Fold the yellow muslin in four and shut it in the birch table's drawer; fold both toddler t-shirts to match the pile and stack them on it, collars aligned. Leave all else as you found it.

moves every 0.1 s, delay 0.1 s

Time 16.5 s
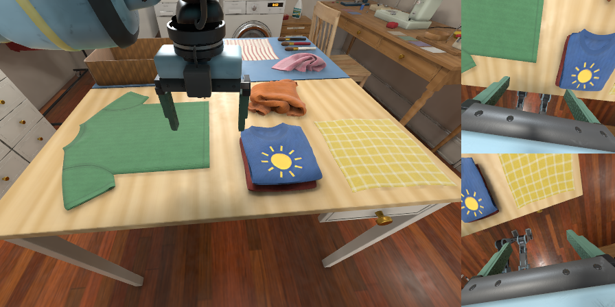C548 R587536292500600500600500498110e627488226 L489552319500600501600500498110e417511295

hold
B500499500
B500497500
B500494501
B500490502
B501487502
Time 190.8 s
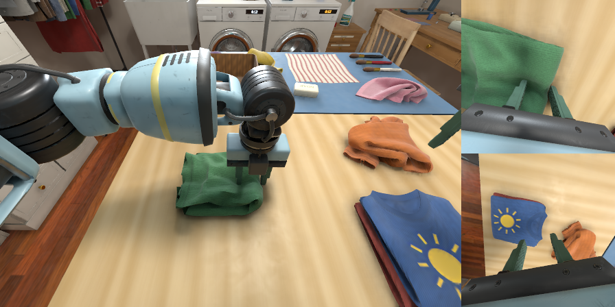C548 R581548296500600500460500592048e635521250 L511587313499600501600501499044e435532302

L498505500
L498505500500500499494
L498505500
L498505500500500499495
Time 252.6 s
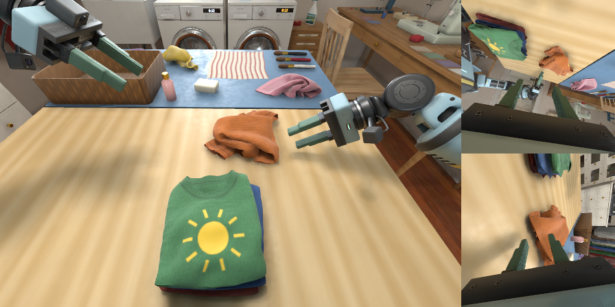C548 R538577336420559510441419505041e624554267 L456534332576564491505508600059e376527276

R502501485499500496500
R502501488499500497500
R502501490499499498500
R501500494500499499500e503496497
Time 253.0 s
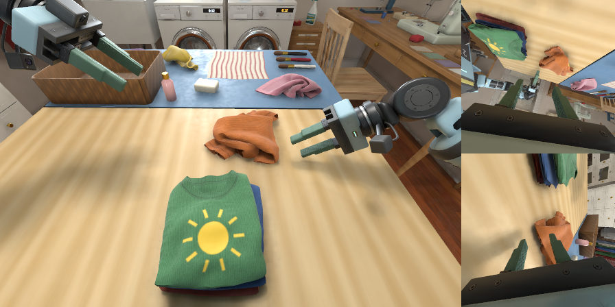C548 R539577329423564510437423506045e628553263 L456534332576564491505508600059e376527276

Re501495500
hold
hold
R501500507
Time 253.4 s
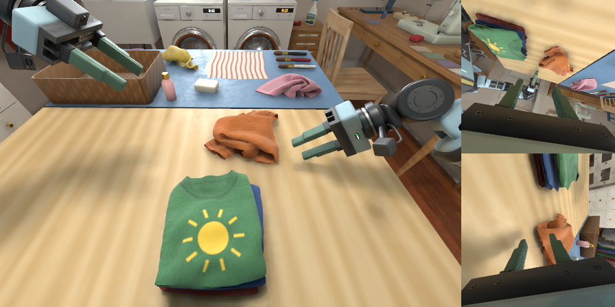C548 R539577328424564509436423506045e628552263 L456535332576564491505508600059e376527276

R503500513500500501497
R504500518500500502500
R504500521500500503500
R505500523500500503500
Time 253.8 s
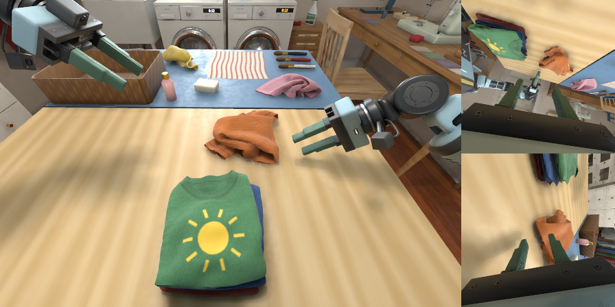C548 R541577334422562509438422506042e625553267 L456535332576564491505508600059e376527276

R505500524501500503500
R505500526501501503500
R505500526500501503496
R505500525500500503500e487499514
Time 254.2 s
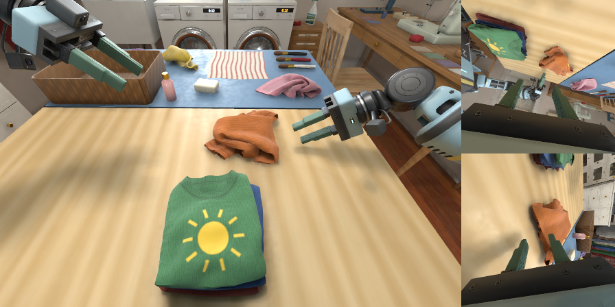C548 R543577345420559510442419505041e620555272 L456535332576564491505508600059e376527276

R504500524
R504500522501500501500 L500500500
R503501520
R501501518500501501500
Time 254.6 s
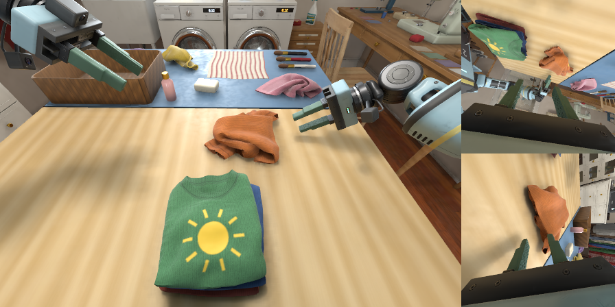C548 R545577354418556509444417505038e615554276 L456534332576564491505508600059e376527276

R498502517
R496503516
R494504516
R493505515
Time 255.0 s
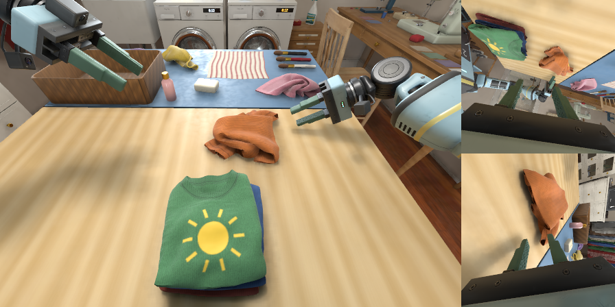C548 R544578362417555510445417505038e607555283 L456534332576564491505508600059e376527276

R492505514
R493503511
R495502508
R498501505
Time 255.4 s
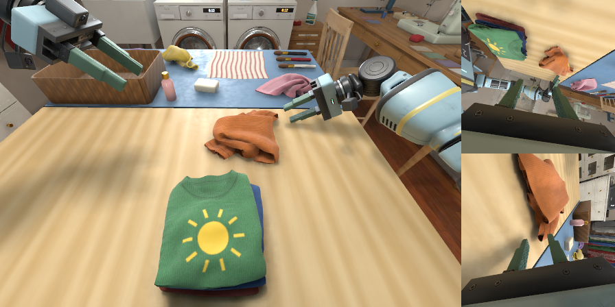C548 R541580367417555510445417505038e601554287 L456534332576564491505508600059e376527276

hold
hold
hold
R497502500
R493504501
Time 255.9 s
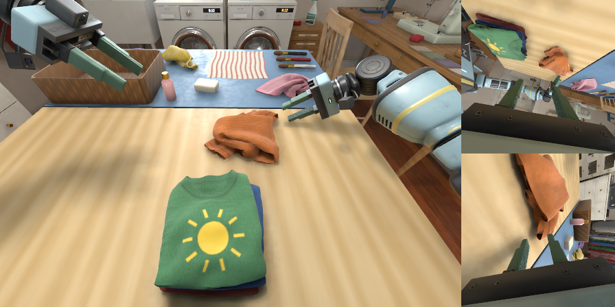C548 R541580368417556510445417505038e600554287 L456534332576564491505508600059e376527276

R490504501
R489503501
R488501501e495497503
R488501501
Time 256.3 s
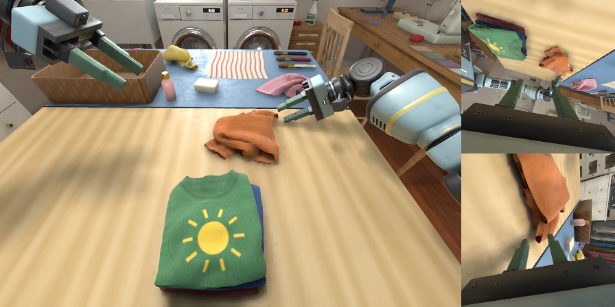C548 R536582369417555510445417505038e598555288 L456534332576564491505508600059e376527276

R488500502
R487501501
R487500501
R489500501
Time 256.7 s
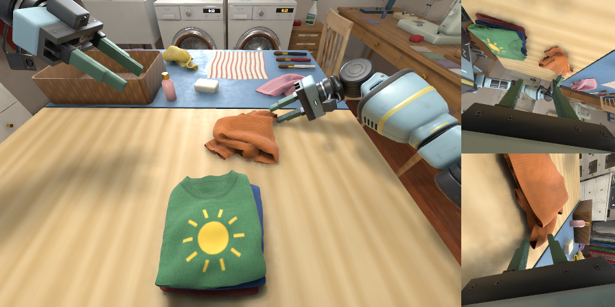C548 R532582369417556510445417505038e596555289 L456535332576564491505508600059e376527276

R492500501
R494500501
hold
hold
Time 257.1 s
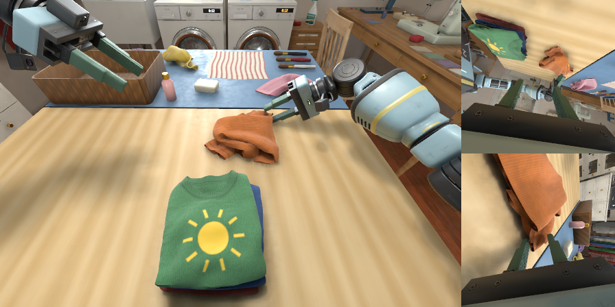C548 R528582370417556510445417505038e594555290 L456535332576564491505508600059e376527276

R500500500500500500492
hold
hold
hold
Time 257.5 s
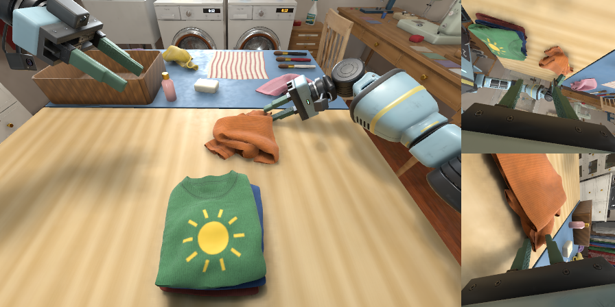C548 R528582370417556510445417505030e593555290 L456535332576564491505508600059e376527276

R500500500500500500494
hold
R500500500500500500494
hold
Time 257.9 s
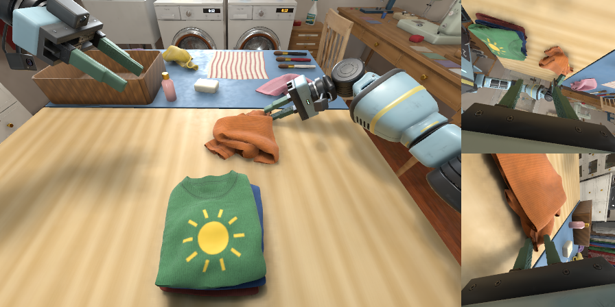C548 R528582370417556510445417505018e593555290 L456535332576564491505508600059e376527276

R500501500500500500494
hold
R500500500500500500496
hold
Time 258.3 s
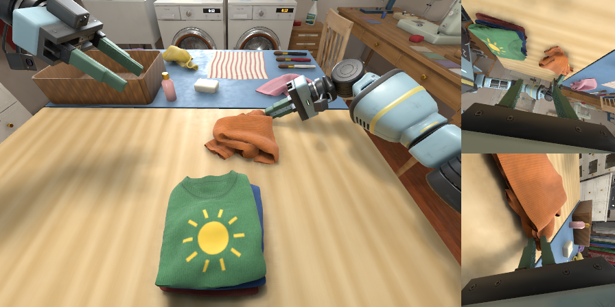C548 R528582370417556510445417505005e593555290 L456535332576564491505508600059e376527276

hold
hold
R500500500500500500495
hold
hold
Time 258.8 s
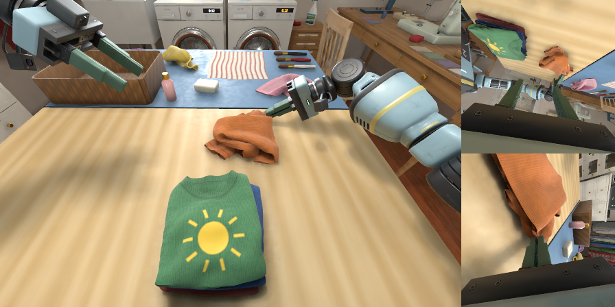C548 R528582370417555510445417505003e593555290 L456535332576564491505508600059e376527276

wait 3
R501495500500500499500
R502489499499501498500
R502484499498501498500
R502482498498501498500
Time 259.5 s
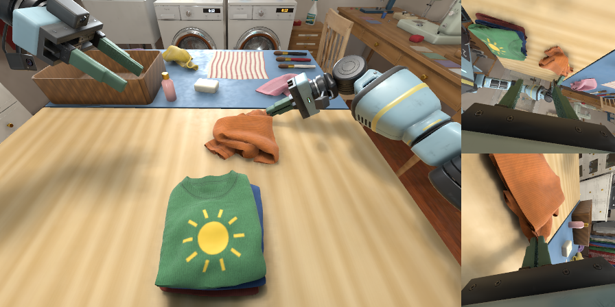C548 R528579370418557510443418507003e594553290 L456535332576564491505508600059e376527276

R502479498498501498500
R502478498498501498500e504484501
R503477498498501498500
R503478498498502497500
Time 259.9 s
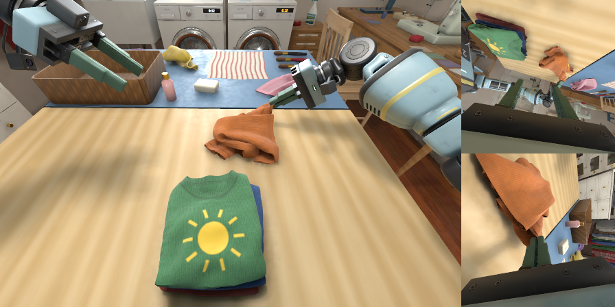C548 R529571369420559510442419509003e595548291 L456535332576564491505508600059e376527276

R503477498498502497500
R502478498497501498500
R502480498498501498500
R501483498498501498500
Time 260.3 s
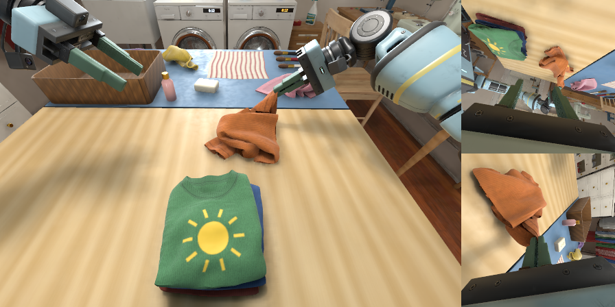C548 R530560368422562509439422514003e596541291 L456534332576564491505508600059e376527276

R502486499
R501490499499501499500
R501494500
hold
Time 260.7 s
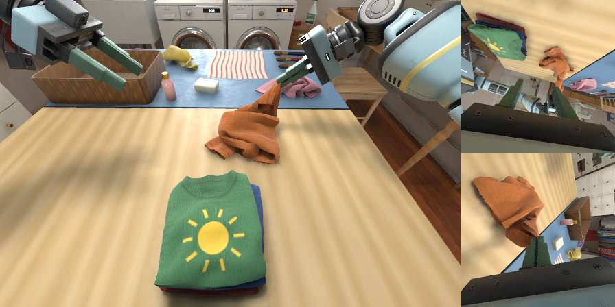C548 R530555367424564509438424516003e596538291 L456534332576564491505508600059e376527276

hold
hold
hold
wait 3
R498492498500501500500
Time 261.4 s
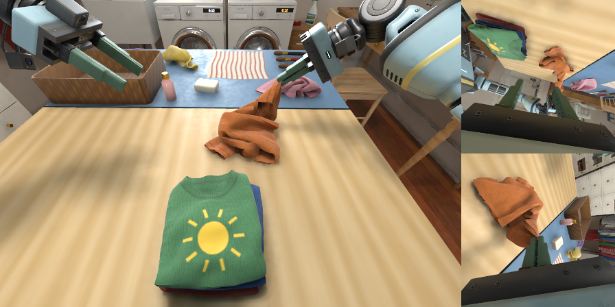C548 R531555367424564509438424516003e596538291 L456534332576564491505508600059e376527276

R497484496501503500500e507491497
R496477495501504500500e508487496
R495474494501504500500
R494472493501505500500
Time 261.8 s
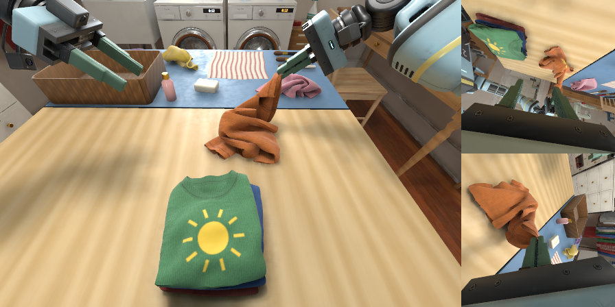C548 R529548366424564513438423518003e598535290 L456535332576564491505508600059e376527276

R494469493502506500500
R494468492502506501500
R493466492502506501500e505481496
R493466493501506500500
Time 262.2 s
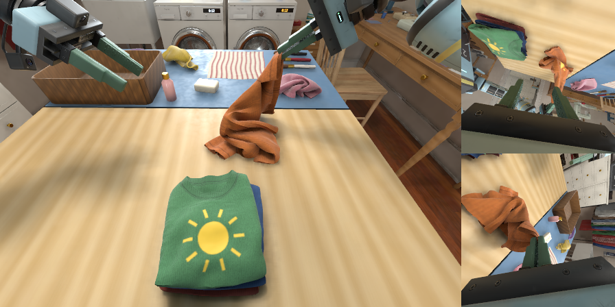C548 R526532362426563522441422522003e601528288 L456535332576564491505508600059e376527276

R493466492501506500500
R493466492502506500500
R493467493502507501500
R493468493502507501500
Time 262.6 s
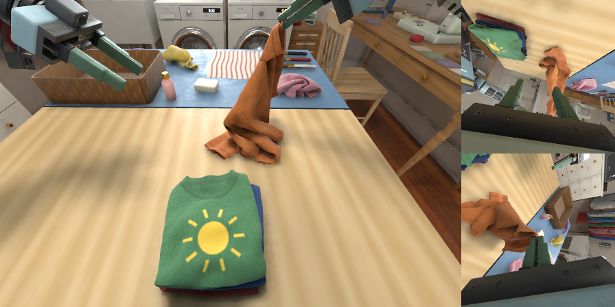C548 R523517359428562531443422526003e601520286 L456534332576564491505508600059e376527276

R493469493501506500500e498481495
R493470494501506500500e497480495
R493471494501507501500e497481495
R493470494501508501500e496480494
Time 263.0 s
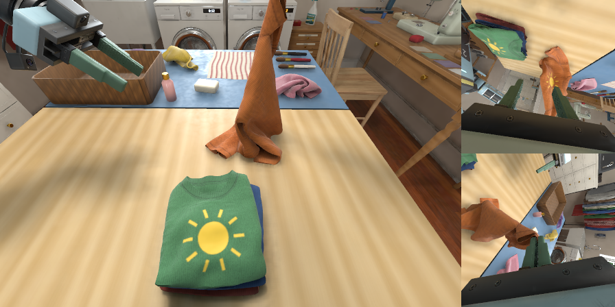C548 R520507356431561538446421529003e600514285 L456535332576564491505508600059e376527276

R493469494502508501500
R493468494502509502500
R492468494501509502500
R492468494501509502500
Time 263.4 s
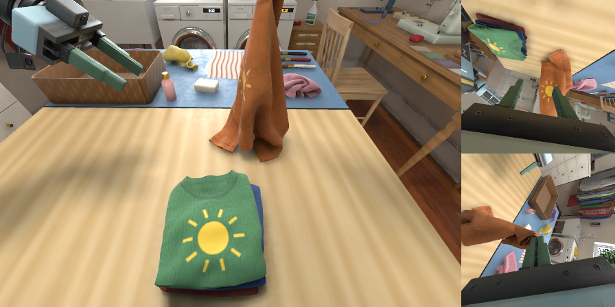C548 R517493354435559548452419534003e598506283 L456534332576564491505508600059e376527276

R492469495502509502500
R492470495502509502500
R493471494502509502500e488485497
R493472494501508502500e485489500
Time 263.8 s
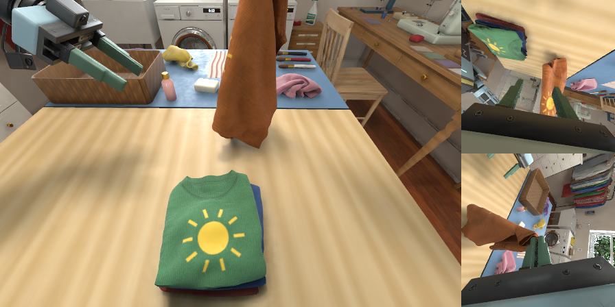C548 R513478351441556558460417538003e592496281 L456534332576564491505508600059e376527276

R494475495501507502500e484491502
R494478496501507501500e484493502
R495480497501506501500e485494501
R496484498501505501500
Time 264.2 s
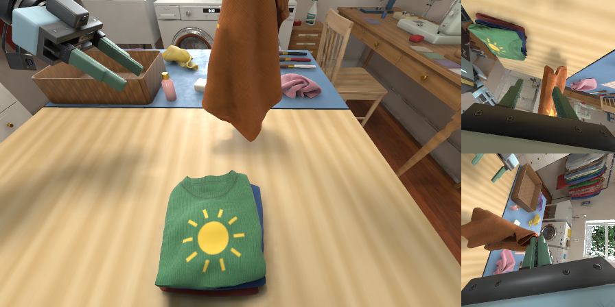C548 R511468349446554564465416541003e585492281 L456535332576564491505508600059e376527276

R497488498501504501500
R499493498
hold
hold
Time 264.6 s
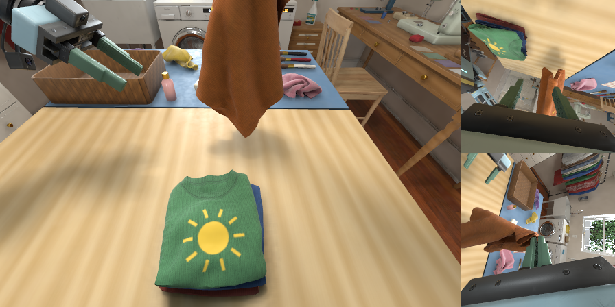C548 R510465348448553567467415541003e583490281 L456534332576564491505508600059e376527276

R500500500
hold
hold
hold
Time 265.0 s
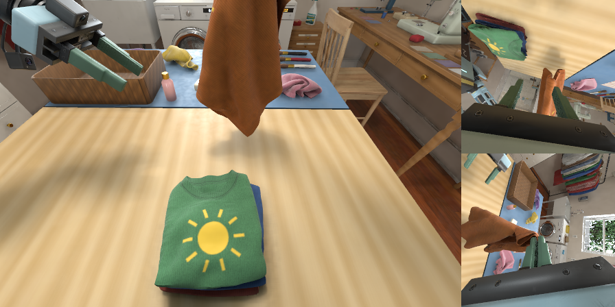C548 R510465348448553567467415541003e583490280 L456534332576564491505508600059e376527276

hold
hold
hold
hold
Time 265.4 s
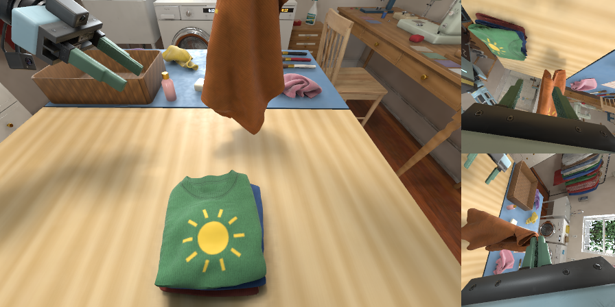C548 R510465348448553567467415541003e583490280 L456534332576564491505508600059e376527276

hold
hold
hold
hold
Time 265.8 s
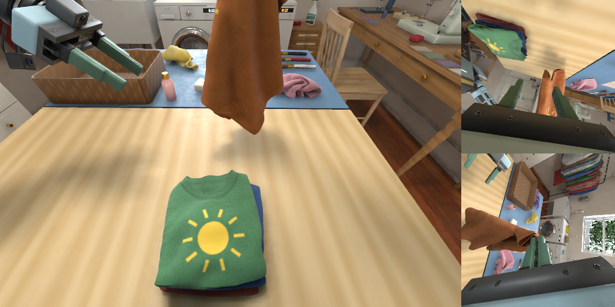C548 R510465348448553567467415541003e583490280 L456534332576564491505508600059e376527276

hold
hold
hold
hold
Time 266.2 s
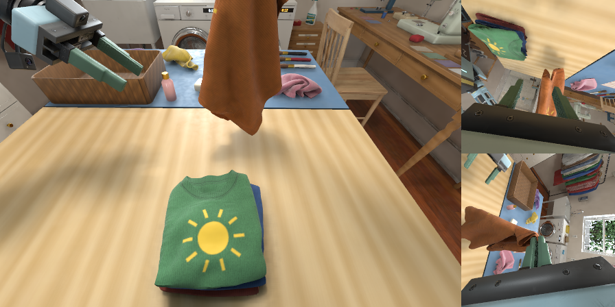C548 R510465348448553567467415541003e583490280 L456534332576564491505508600059e376527276

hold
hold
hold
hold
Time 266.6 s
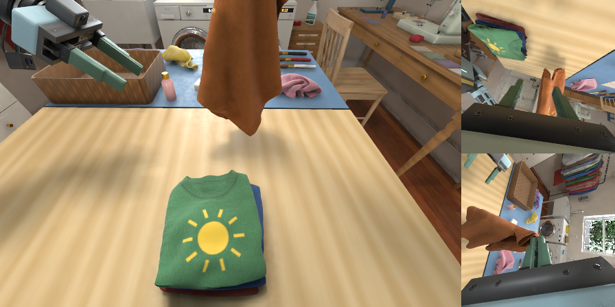C548 R510465348448553567467415541003e583490280 L456534332576564491505508600059e376527276

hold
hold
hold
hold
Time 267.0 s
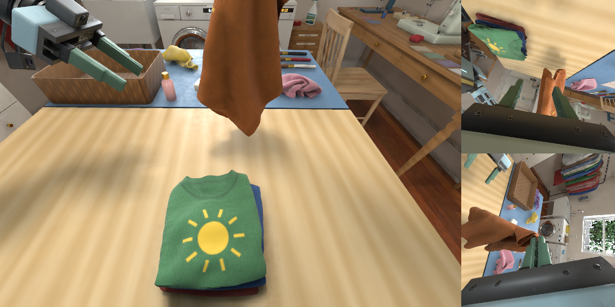C548 R510465348448553567467415541003e583490280 L456534332576564491505508600059e376527276

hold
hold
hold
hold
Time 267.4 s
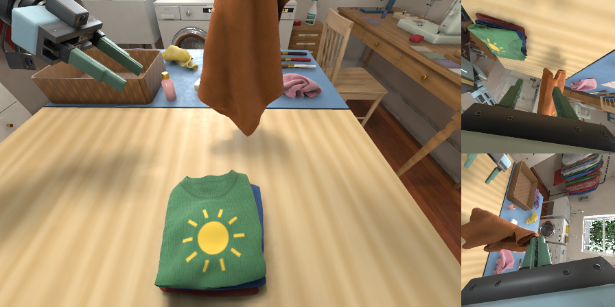C548 R510465348448553567467415541003e583490280 L456534332576564491505508600059e376527276

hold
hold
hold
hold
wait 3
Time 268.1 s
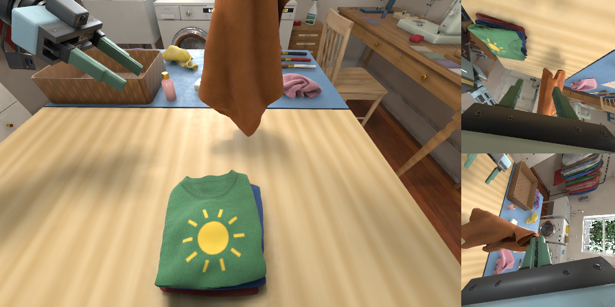C548 R510465348448553567467415541003e583490280 L456534332576564491505508600059e376527276

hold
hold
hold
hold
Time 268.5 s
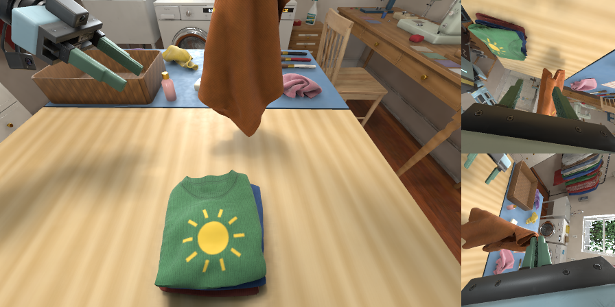C548 R510465348448553567467415541003e583490280 L456534332576564491505508600059e376527276

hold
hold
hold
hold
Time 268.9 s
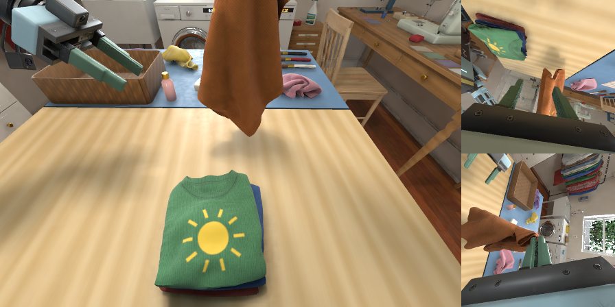C548 R510465348448553567467415541003e583490280 L456534332576564491505508600059e376527276

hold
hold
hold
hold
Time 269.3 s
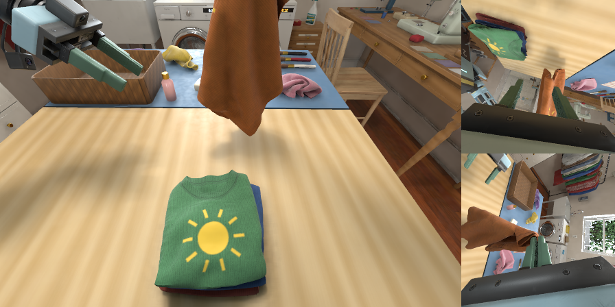C548 R510465348448553567467415541003e583490280 L456534332576564491505508600059e376527276

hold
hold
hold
R500500500496504504500e497503503
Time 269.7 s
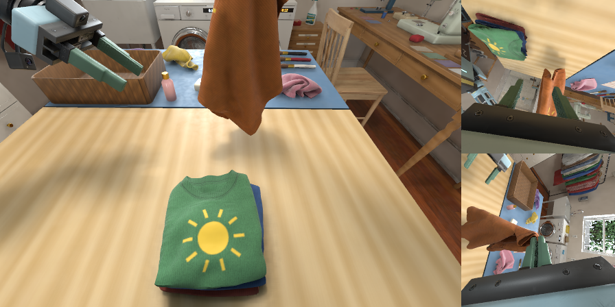C548 R510465348448553567467415541003e583490280 L456534332576564491505508600059e376527276

R500500500493508508500
R500500500492509510500e496504504
R501499500492509510500
R501500500491509511500
